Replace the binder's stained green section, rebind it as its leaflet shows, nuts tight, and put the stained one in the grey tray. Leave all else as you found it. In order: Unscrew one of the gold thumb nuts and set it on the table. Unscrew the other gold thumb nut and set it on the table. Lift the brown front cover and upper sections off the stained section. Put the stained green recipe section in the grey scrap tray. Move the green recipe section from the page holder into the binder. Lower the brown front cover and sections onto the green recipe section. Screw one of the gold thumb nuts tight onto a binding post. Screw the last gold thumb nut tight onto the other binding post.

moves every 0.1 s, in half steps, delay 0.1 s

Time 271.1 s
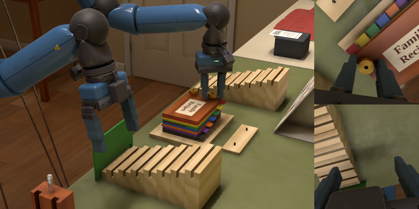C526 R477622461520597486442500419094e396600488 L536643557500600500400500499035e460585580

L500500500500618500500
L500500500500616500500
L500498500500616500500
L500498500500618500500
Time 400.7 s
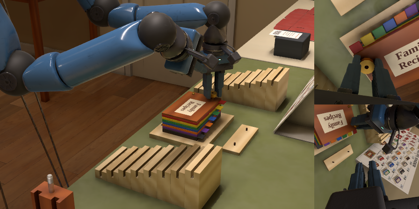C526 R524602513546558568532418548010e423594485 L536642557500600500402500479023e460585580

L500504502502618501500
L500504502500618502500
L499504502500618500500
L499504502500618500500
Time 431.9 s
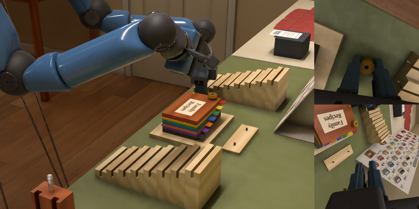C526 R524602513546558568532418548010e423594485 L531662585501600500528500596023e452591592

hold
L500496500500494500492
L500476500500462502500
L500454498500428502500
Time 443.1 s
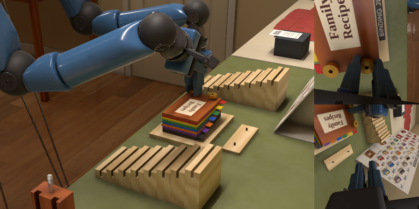C526 R524602513546558568532418548010e423594485 L523643564500600500445500584023e447593585

L500500502500616500500
L500500502502616500500
L500500502502616500500
L500500502502618500500
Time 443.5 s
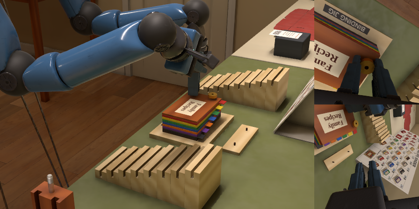C526 R524602513546558568532418548010e423594485 L523643564500600499531500595023e447593585

L500500502502618500500
L500500502502616500500
L500500500501616498500
L500500500500618498500
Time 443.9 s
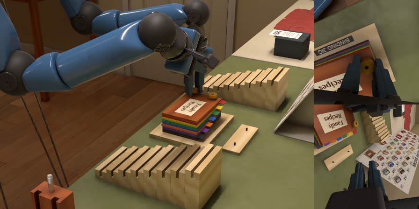C526 R524602513546558568532418548010e423594485 L523643564500600500594500535023e447593585

L500500500500618500500
L500500500500616500500
L500500500500618500500
L500500500500618500500
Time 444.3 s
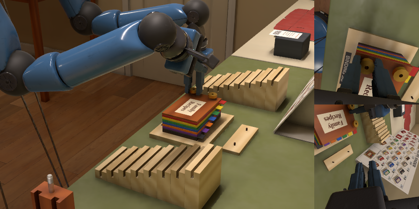C526 R524602513546558568532418548010e423594485 L523643564500600499586500448023e447593585

L500500500500616500500
L499500502500616500500
L499500502500590500500
L500500502502542500500
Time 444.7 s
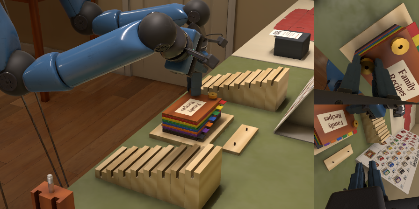C526 R524602513546558568532418548010e423594485 L523643564500600499513499401023e447593585

L500500502502512500500
hold
hold
L500498502502498500514
L500498502502498500512
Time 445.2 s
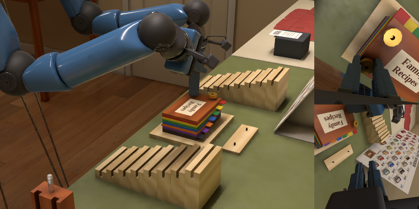C526 R524602513546558568532418548010e423594485 L523643564500600499494499400023e447592585

hold
hold
hold
L498500499
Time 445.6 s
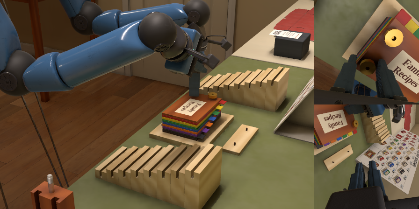C526 R524602514546558568532418548010e423594485 L524643564500600500495500400035e447592585

L498500499500474500500
L500500500500426500500
L500500500500394500500
L500498500500386500500
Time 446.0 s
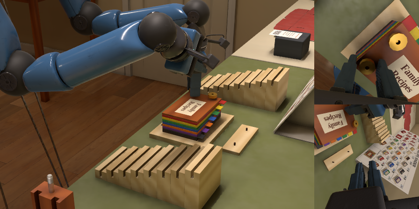C526 R524602513546558568532418548010e423594485 L523643564500600500521500402035e447593585

L500498500500384500500
L500500500500382500500
L500500500500382500500
L498500500500382500500
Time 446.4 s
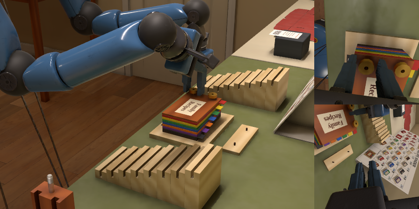C526 R524602513546558568532418548010e423594485 L524643564500600500594500465035e447593585

L498498500500384500500
L500498500500384500500
L500498500500384500500
L500500500500382500500
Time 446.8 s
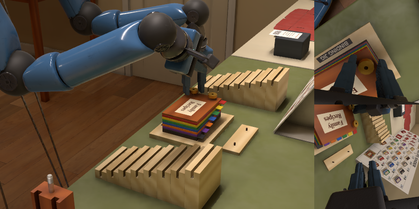C526 R524602513546558568532418548010e423594485 L523643564500600500591500541035e447593585

L500500500500382500500
L500498500500384500500
L498498500500384500500
L498500500500384500500
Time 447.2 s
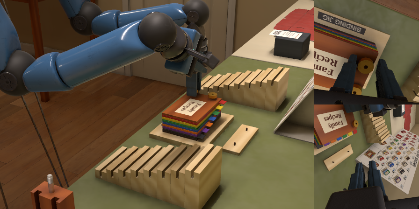C526 R524602513546558568532418548010e423594485 L523643564500600500524500597035e447593585

L500500500500382500500
L500498500500382500500
L500498500500384500500
L500500500500384500500
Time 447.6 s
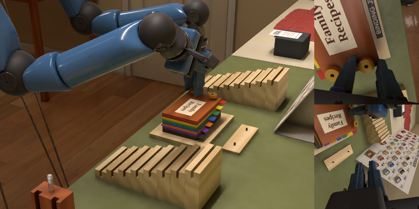C526 R524602513546558568532418548010e423594485 L523642564500600501439500579035e447593585

L498500500500382500500
L498498500500382500500
L500498500500384500500
L500500500500384500500
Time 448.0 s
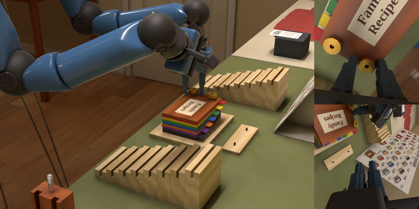C526 R524602513546558568532418548010e423594485 L523642564499600500400499502035e447592585

L500500500500410500482
L500500500500456500500
hold
hold
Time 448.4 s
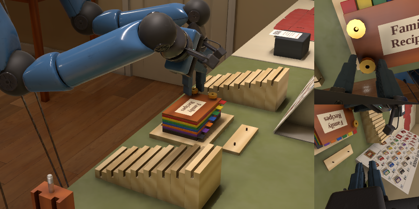C526 R524602513546558568532418548010e423594485 L523642564499600500418499442035e447592585

hold
hold
L498498500500528498500
L498498500500574500500
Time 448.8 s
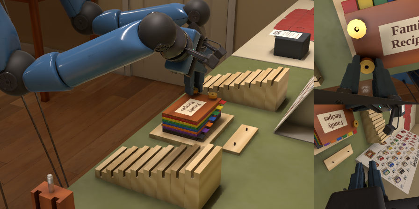C526 R524602513546558568532418548010e423594485 L523643564499600500418499442024e447592585

L500498500500606500490
L500498500500616500500
L498498500500616500500
L498498500500616500500
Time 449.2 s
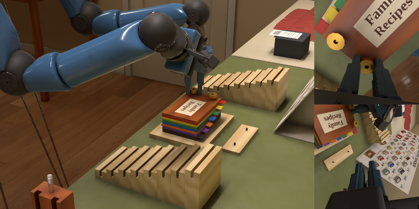C526 R524602513546558568532418548010e423594485 L523643564500600500400500510024e447593585

L498500500500618502500
L498500500500618502500
L498500500502618500500
L498500500502618500500
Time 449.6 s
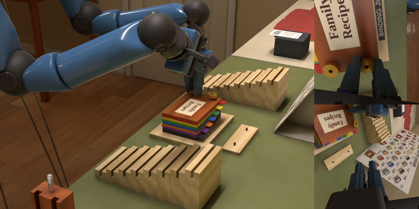C526 R524602513546558568532418548010e423594485 L523643564500600500445500584024e447593585

L500500502502616500500
L500500502500616500500
L500498502500618500500
L500498500502618500500
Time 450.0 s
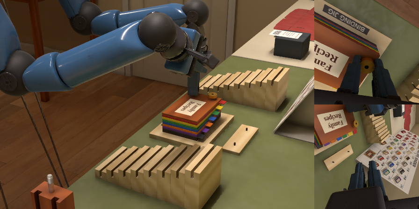C526 R524602513546558568532418548010e423594485 L523643564500600500531500595023e446593585

L500500500502616500500
L500500500500618500500
L500500500500618500500
L500498500502616500500
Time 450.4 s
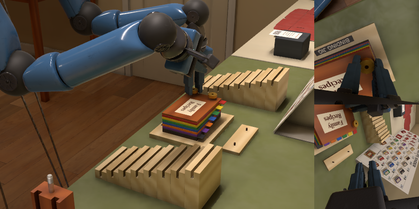C526 R524602513546558568532418548010e423594485 L523643564500600500594500535023e447593585

L498498500500616500500
L498498500500618500500
L498500500500618500500
L498500500500616500500
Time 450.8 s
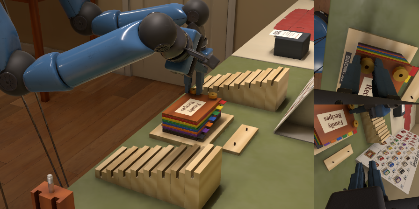C526 R525602513546558568532418548010e423594485 L523643564500600499586499448023e446593585

L499500502500616500500
L499500502502618500500
L500500502502590500500
L500500502502544500500
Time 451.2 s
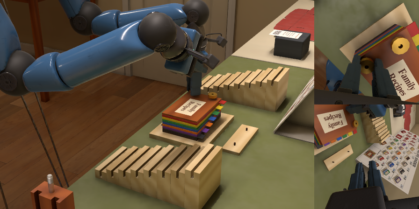C526 R524602513546558568532418548010e423594485 L523643564500600499513499401023e446593585

hold
hold
L500498502500498500514
L500498502500500500512
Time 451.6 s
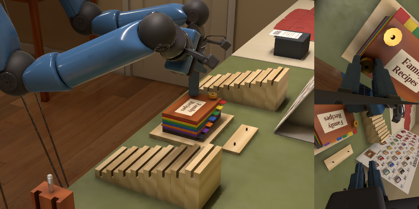C526 R524602513546558568532418548010e423594485 L523643564500600499494499400023e447593585

L500498500502500500500
hold
L498500500500492500500
L498500500500450500500
